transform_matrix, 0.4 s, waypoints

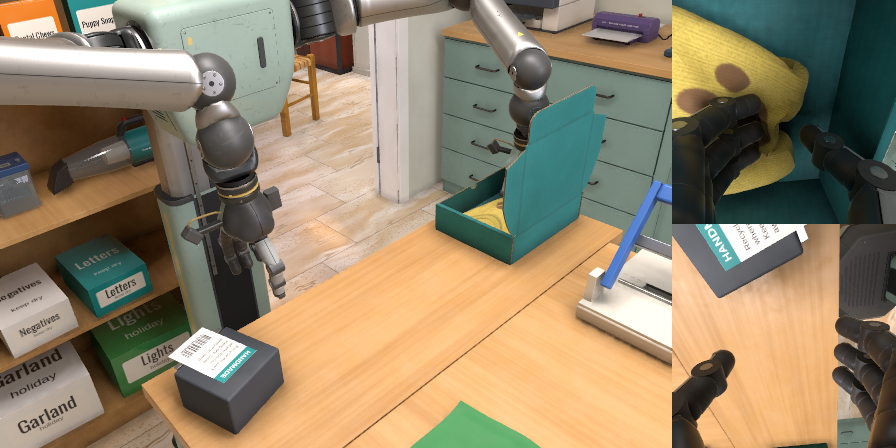R 460 -193 165, 0 9 -100, -100 8 0, 80, tips 0 -49 145, 23 48 147, 0 48 147, -23 48 147. L 509 467 37, 0 17 -99, 1 99 17, 27, tips 0 22 145, 23 -26 147, 0 -23 146, -23 -26 147. Base. Camera 1128 -559 706, -67 52 -52, 65 76 -7
right matrix: -0.084 -0.996 0.003 0.460 -0.992 0.084 0.091 -0.193 -0.091 0.004 -0.996 0.165; gripper: 0.080; thumb: 0.000 -0.049 0.145; index: 0.023 0.048 0.147; middle: 0.000 0.048 0.147; ring: -0.023 0.048 0.147
left matrix: -1.000 0.012 -0.004 0.509 0.011 0.985 0.171 0.467 0.006 0.171 -0.985 0.037; gripper: 0.027; thumb: 0.000 0.022 0.145; index: 0.023 -0.026 0.147; middle: 0.000 -0.023 0.146; ring: -0.023 -0.026 0.147
base: 0.000 0.000 0.000

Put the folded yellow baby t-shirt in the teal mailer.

right matrix: -0.084 -0.996 0.003 0.460 -0.992 0.084 0.093 -0.194 -0.093 0.004 -0.996 0.165; index: 0.023 0.047 0.147
left matrix: -1.000 0.011 0.001 0.508 0.011 0.988 0.154 0.458 0.001 0.154 -0.988 0.073; gripper: 0.030; thumb: 0.000 0.026 0.145; index: 0.023 -0.024 0.147; middle: 0.000 -0.025 0.147; ring: -0.023 -0.023 0.147
